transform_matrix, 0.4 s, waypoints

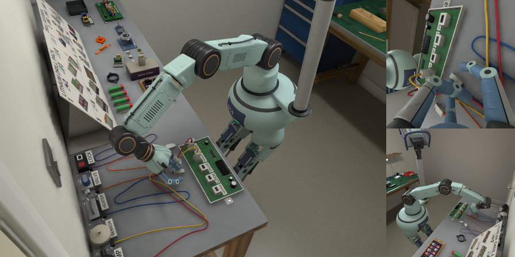R 446 267 44, -66 21 -72, 69 -21 -69, 39, tips 0 29 102, 23 14 146, -23 13 146. Base. Camera 696 819 901, -32 -61 -73, -90 43 3
matrix: 0.297 0.693 -0.656 0.446 0.955 -0.211 0.209 0.267 0.006 -0.689 -0.725 0.044; gripper: 0.039; thumb: 0.000 0.029 0.102; index: 0.023 0.014 0.146; middle: -0.023 0.013 0.146
base: 0.000 0.000 0.000

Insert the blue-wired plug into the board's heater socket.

matrix: 0.283 0.695 -0.660 0.449 0.959 -0.201 0.199 0.253 0.006 -0.690 -0.724 0.043; thumb: 0.000 0.028 0.102; index: 0.023 0.013 0.146; middle: -0.023 0.014 0.146
